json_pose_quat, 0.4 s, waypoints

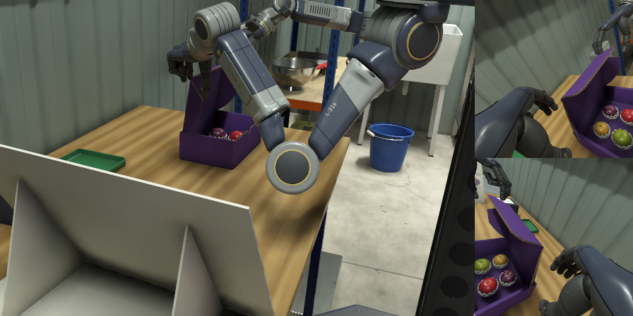R 538 -180 968, -2 36 -93, 78 58 21, 52, tips 15 15 124, 21 81 125, 4 83 125, -12 82 122, -27 84 109. L 514 137 995, 12 -33 -94, -81 52 -29, 63, tips 15 -6 125, 24 -85 125, 6 -84 125, -10 -40 66, -22 -39 60. Base. Camera 34 1143 1280, 32 -87 -38, -93 -36 6
{"right": {"position": [0.538, -0.180, 0.968], "rotation": [0.086, -0.427, -0.886, -0.160], "gripper": 0.052, "thumb": [0.015, 0.015, 0.124], "index": [0.021, 0.081, 0.125], "middle": [0.004, 0.083, 0.125], "ring": [-0.012, 0.082, 0.122], "little": [-0.027, 0.084, 0.109]}, "left": {"position": [0.514, 0.137, 0.995], "rotation": [0.024, 0.458, -0.871, 0.177], "gripper": 0.063, "thumb": [0.015, -0.006, 0.125], "index": [0.024, -0.085, 0.125], "middle": [0.006, -0.084, 0.125], "ring": [-0.010, -0.040, 0.066], "little": [-0.022, -0.039, 0.060]}, "base": [0.000, 0.000, 0.000]}

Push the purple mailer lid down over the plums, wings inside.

{"right": {"position": [0.555, -0.167, 0.971], "rotation": [0.143, -0.487, -0.841, -0.185], "gripper": 0.051, "thumb": [0.015, 0.014, 0.124], "index": [0.021, 0.080, 0.125], "middle": [0.004, 0.080, 0.125], "ring": [-0.012, 0.081, 0.122], "little": [-0.027, 0.082, 0.109]}, "left": {"position": [0.539, 0.139, 0.971], "rotation": [0.135, 0.524, -0.819, 0.190], "gripper": 0.053, "thumb": [0.015, -0.012, 0.125], "index": [0.024, -0.080, 0.125], "middle": [0.006, -0.080, 0.125], "little": [-0.021, -0.039, 0.059]}}
